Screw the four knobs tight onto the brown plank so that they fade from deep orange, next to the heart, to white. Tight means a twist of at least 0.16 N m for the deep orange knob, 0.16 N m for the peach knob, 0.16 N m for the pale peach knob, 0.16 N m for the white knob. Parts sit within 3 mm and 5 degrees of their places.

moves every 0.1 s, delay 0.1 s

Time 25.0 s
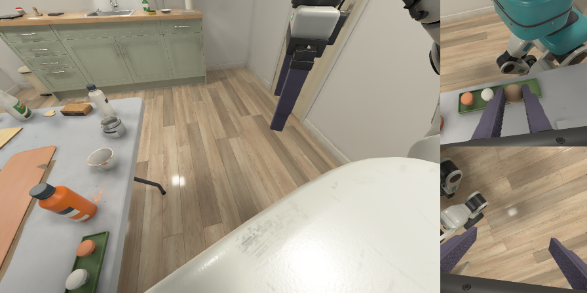C549 R534550321500600500530500595128e601515314 L416578229565574517525500403031e389539148

L433502517499460501500e514508486
L432503516500460501500e513505487
L431502515500460501500e509505492
L430502515500460501500
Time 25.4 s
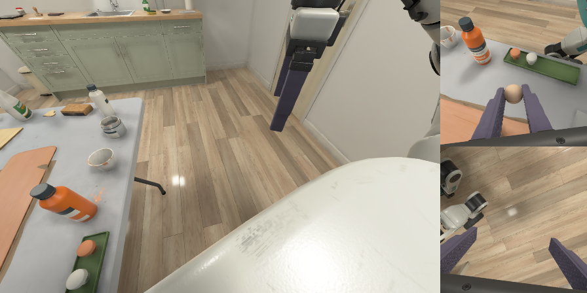C549 R534550321500600500530500595128e601515314 L387579236545574550575499434031e395543140

L429502514500460501500
L428502512500460501500
L428502512500460501500
L428502511499460501500e492494507
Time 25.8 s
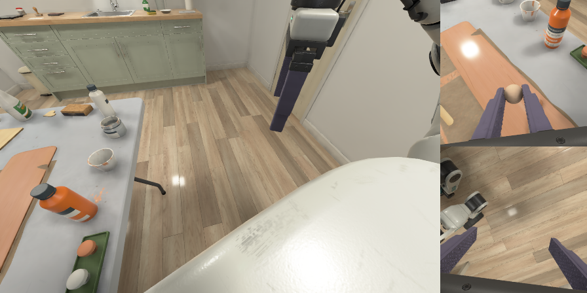C549 R534550321500600500530500595128e601516314 L357580242510574566599499487031e397543139

L428502509499459502500e488494512
L428501508500459502500e484492517
L430501508500460502500
L430501507500460501500
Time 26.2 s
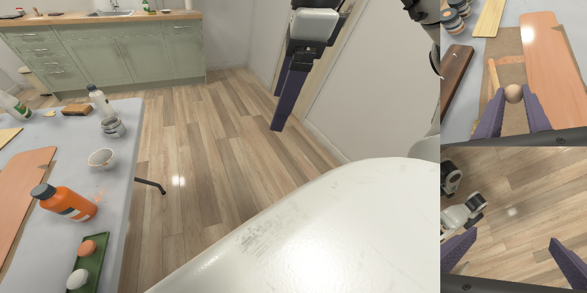C549 R534550321500600500530500595128e601515315 L326581246471575559589499545031e391540144

L430501506500460501500
L432501505500460502500
L441505503499461502500
L452511502499464502500
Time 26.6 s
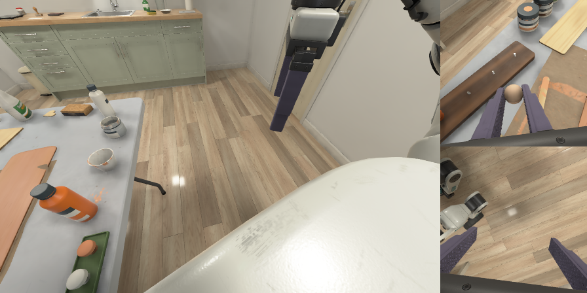C549 R534550321500600500530500595128e601515314 L297581248443575533549499587031e380535162

L469516500500472502500
L487519499500481502500
L497513499499490501500
L500505500499496500500
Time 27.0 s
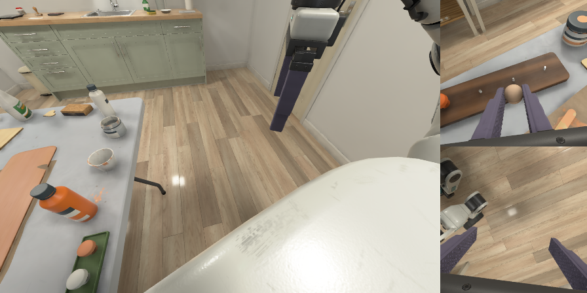C549 R534550321500600500530500595128e601515314 L286588248434574509514500599031e374534179

hold
L500501500
hold
hold
Re500500500 L491503502e499497507
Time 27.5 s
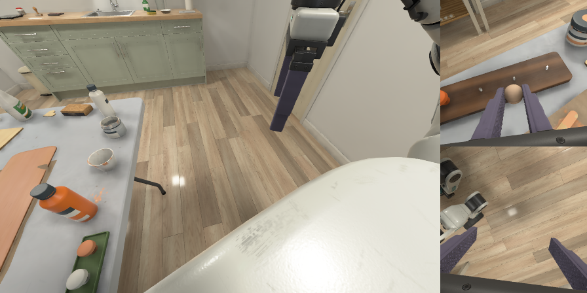C549 R534550321500600500530500595128e601515314 L286589248434574508512500599031e374534181

L480506504e498498517
L470508505e498500526
L467511505
L475513504
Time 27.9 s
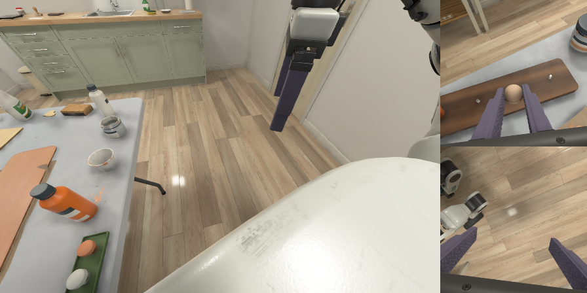C549 R534550321500600500530500595128e601515314 L276592249434575508512500599031e373534188

L486513503
L493508501
hold
hold
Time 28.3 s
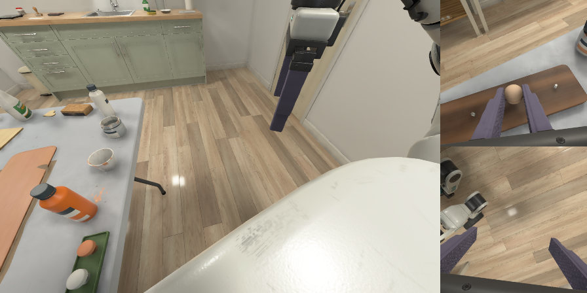C549 R534550321500600500530500595128e601515314 L270596250434574508512500599031e373536198

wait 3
L500501500
L500503500
L500504500
L500503500
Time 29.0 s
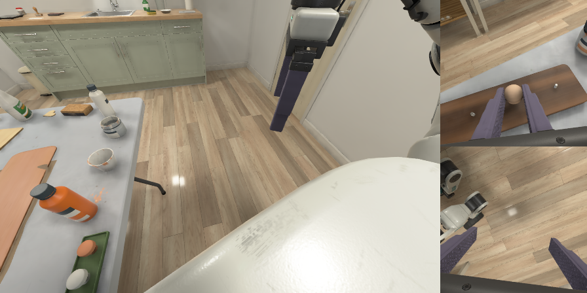C549 R534550321500600500530500595128e601515314 L270597250434574508512500599031e373537198

L500503500
L500504500
L500505500
L500505500
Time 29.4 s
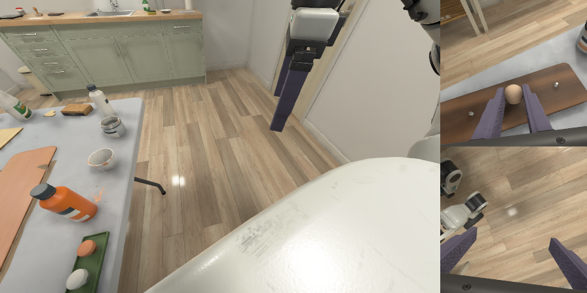C549 R534550321500600500530500595128e601515314 L270598250434574508512500599031e373537198

hold
L500503500
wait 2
R499500500500500500460 L500503500500500500512
R499500500500500500460
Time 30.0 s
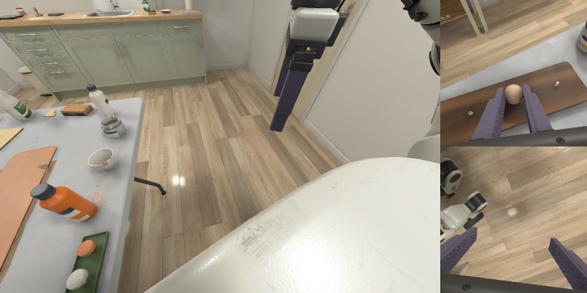C549 R534550321500600500530500595128e601515315 L270599250434574508512500599031e373538198

R500500500500500500460
R500500500 L500501500
hold
R500500500500500500460
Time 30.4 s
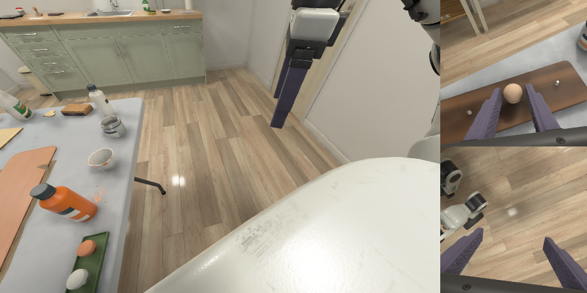C549 R534550321500600500530500595096e601516314 L271600250434574508512500599043e373538198

R500500500500500500460
R500500500500500500475
hold
hold
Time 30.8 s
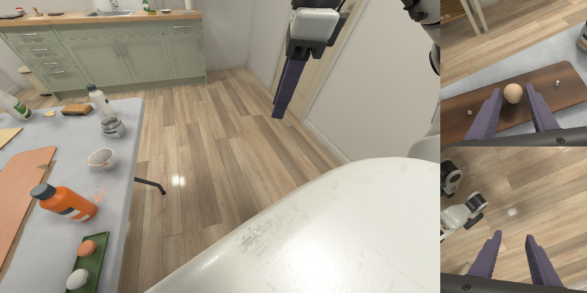C549 R534550321500600500530500595042e601516314 L271600250434574508512500599043e373538198

R493501499500501500500 L500493500500501500500
R482502497500503500500 L500482500
R468503494500506500500 L508474501500503498500
R454504492500508500500 L523470505499506496500
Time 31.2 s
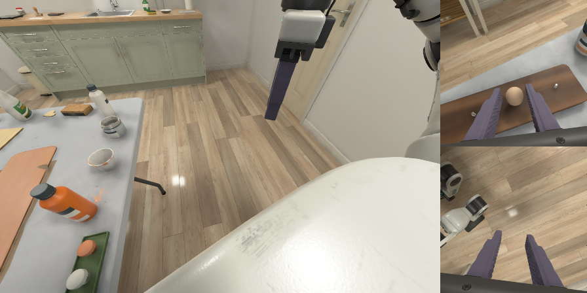C549 R528551321500600500533500594042e599514316 L271595250434574509513500599043e373536197

R445506491500509500500 L538473506499508493500
R441507490500510500500e451478513 L551480508498510491500
R440506489500511501500 L559486509497512489500
R439506489500511501500 L562487510497512488500
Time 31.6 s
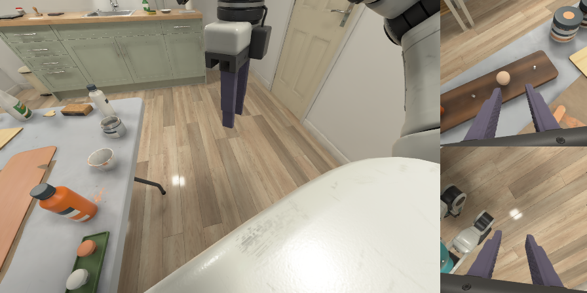C549 R504553317501600500546500589042e579506323 L289584253443581515526500596043e374532185

R439507490500510501500 L562487509496512488500
R439507490501510501500 L561487509495512489500
R439506490501511501500 L561487509495512489500
R439506490500511501500 L562487508495512489500
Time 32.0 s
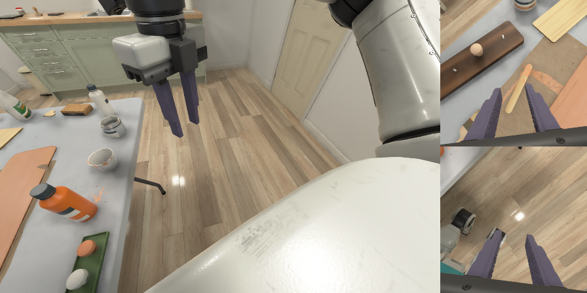C549 R478556312501600500559499580042e554500325 L315578257460589519543500590043e375530178

R439506490500510502500e445496486 L562487508494512489500e500491502
R439506490501510502500 L562486508493512489500
R440506491501510501500 L562485508493512489500
R442506491501510501500 L562486507493512490500
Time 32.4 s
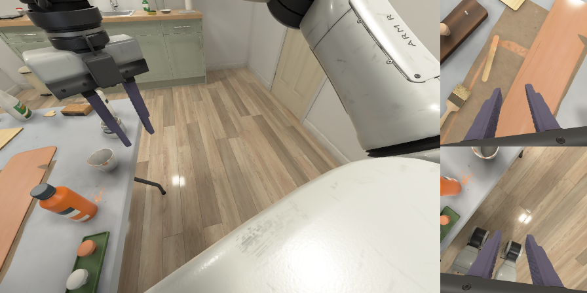C549 R452559307501600499571500570042e528499319 L342572260476596517559500581043e375527178

R451505493501509501500 L562486507492512490500
R464503495501506502500 L562485507492512490500
R478502498500504502500 L559485507492511491500e499487523
L555487506492510493500e500486523
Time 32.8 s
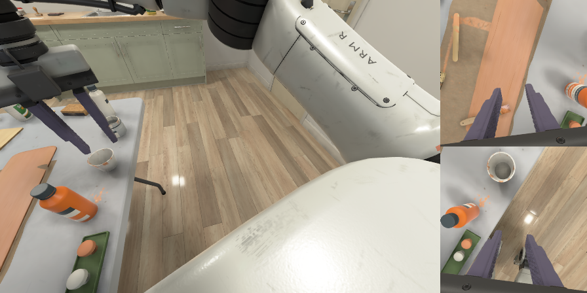C549 R433561304501600500579500562042e508502308 L368565263491599509572500569043e375524185

R498500500 L546489504493509494500e501487521
L534492503495507495500
L520495502497504496500
L509498501
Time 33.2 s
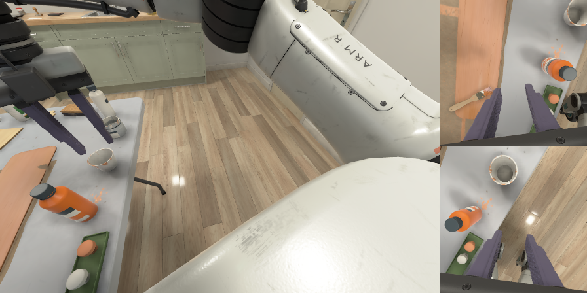C549 R432561304500600499579500561042e506503307 L386561264499600501580500560043e375519193

hold
hold
hold
B497500505
B490500518
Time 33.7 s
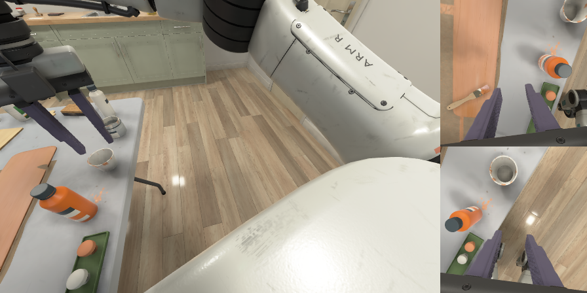C549 R432561304500600500579500561042e506503307 L387561264500600500580500560043e375518194

B480499535
L499500497 B472499550
R500499498 B467498559
B466498561
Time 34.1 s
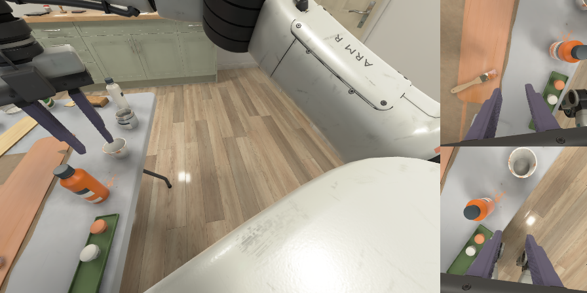C549 R432561304500600499579501561042e506503307 L387561264500600500580500560043e375518194

B469498556
B476499545
B485500528
R500501502500500500500 L500500502
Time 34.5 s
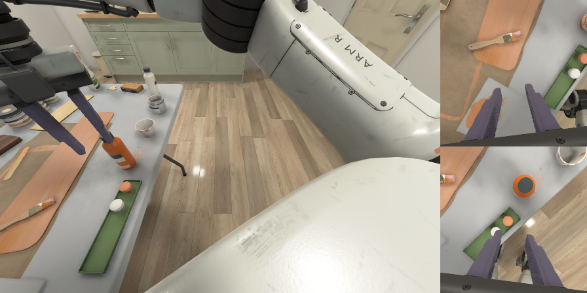C548 R431561304500600500579500561042e506503307 L387561264500600501580500560043e375519194

L501500503
hold
L500500500
hold
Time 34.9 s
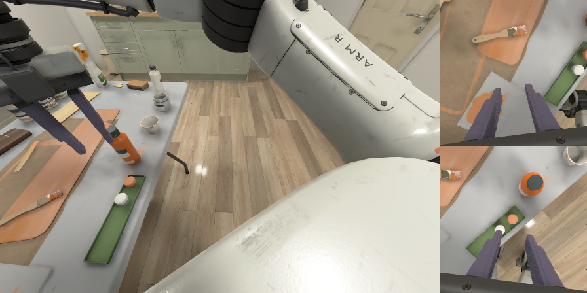C549 R432561304500600500579500561042e506502307 L387561264500600500580500560043e375518194

hold
hold
R500510500
R499521500
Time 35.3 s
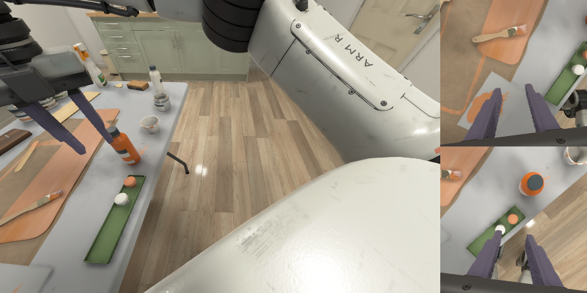C549 R431561304500600500579500561042e506503307 L387561264500600500580500560043e375518194

R499534500500501500500
R499543499500502500500
R499546499
R499543500500501500500
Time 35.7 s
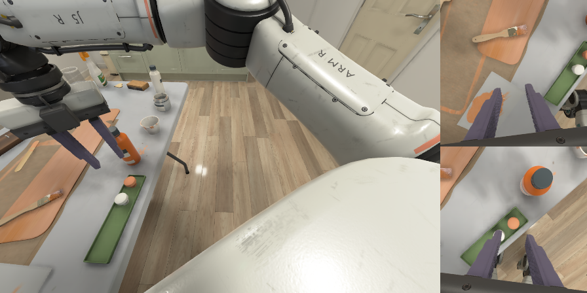C549 R431577304500600500580500559042e506508310 L387561264500600500580500560043e375518194

R500534500
R500523499500501500500
R500511500
R500504500
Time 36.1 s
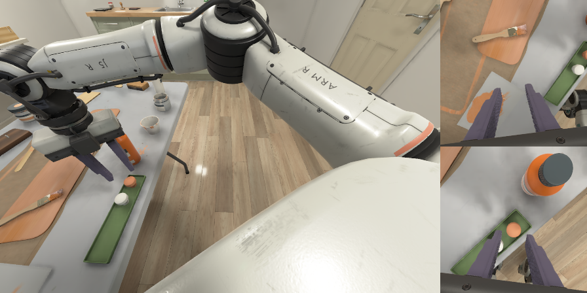C549 R431590304501600500581500558042e505515312 L387561264500600500580500560043e375518194

hold
hold
R500508500
R500518500
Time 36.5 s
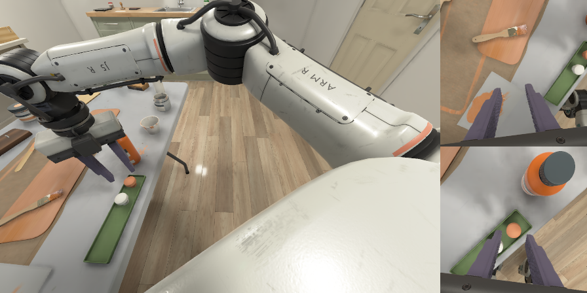C549 R431591304500600500581500558042e505516312 L387561264500600500580500560043e375518194

R500525500
R500526500
R500524500
R500519500
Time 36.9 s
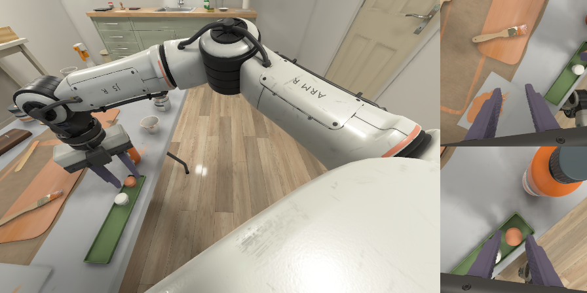C549 R431601304500600500581500558042e505520313 L387561264500600500580500560043e375518194

R500511500
hold
hold
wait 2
R500499500500500500460
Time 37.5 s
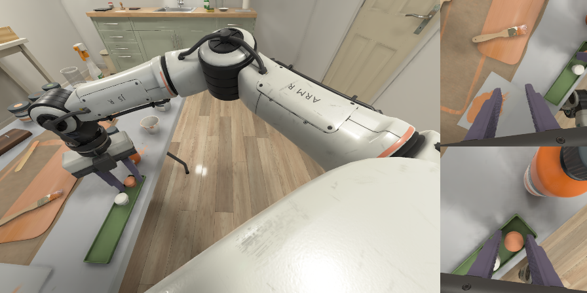C549 R431606304500600500581500558042e504523313 L387561264500600500580500560043e375518194

R500500500500500500460
R500500500500500500460
R500500500500500500469
R500498500 L502501501
